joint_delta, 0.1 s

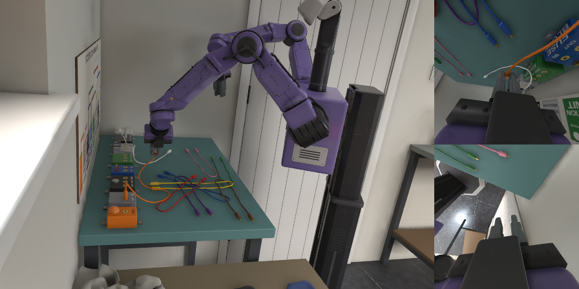R joints 166 20 22 103 118 99 117, 438 -238 1079, -12 -18 -98, 87 -49 -1, 21. L joints 140 -3 -2 99 71 -46 84, 578 142 905, 26 -50 -82, 89 46 0, 11. Torso joints 685. Base. Camera 138 1305 1349, 17 -94 -31, -97 -22 11

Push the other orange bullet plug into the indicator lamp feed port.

R499500500500500499500500 L504505493507498494497498
